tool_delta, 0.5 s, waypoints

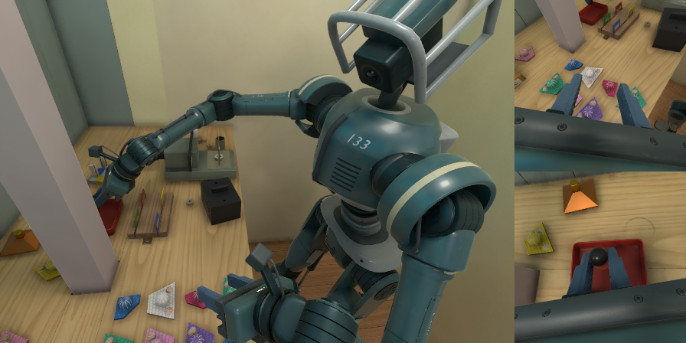R -412 544 545, -68 70 -22, -31 -1 95, 21. L -33 432 246, -63 54 55, 76 28 59, 50. Base. Camera 1547, 4 60 80, 100 -7 0

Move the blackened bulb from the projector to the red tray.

R499501506500500500490 L500500500 B500500500
